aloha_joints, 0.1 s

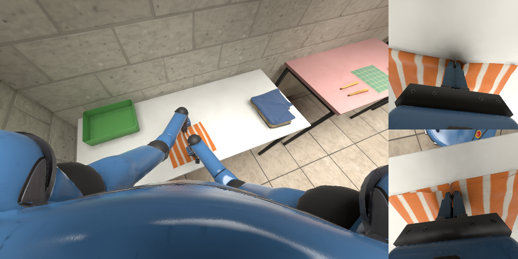R joints -39 7 76 0 -83 12, 381 29 15, -1 0 -100, -45 89 0, 9. L joints -11 26 48 0 -74 -143, 558 122 15, 0 1 -100, 43 -90 -1, 4. Torso joints 807. Base. Head 5 62. Camera 93 5 914, 47 4 -88, 9 -100 0
[-0.197, 0.455, 0.836, -0.007, -1.290, -2.495, 0.04, -0.681, 0.118, 1.325, 0.004, -1.448, 0.208, 0.09, 0.807, 0.000, 0.000, 0.000, 0.086, 1.082]

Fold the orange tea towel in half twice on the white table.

[-0.197, 0.458, 0.830, -0.007, -1.289, -2.496, 0.05, -0.680, 0.120, 1.312, 0.004, -1.438, 0.208, 0.17, 0.807, 0.000, 0.000, 0.000, 0.086, 1.082]
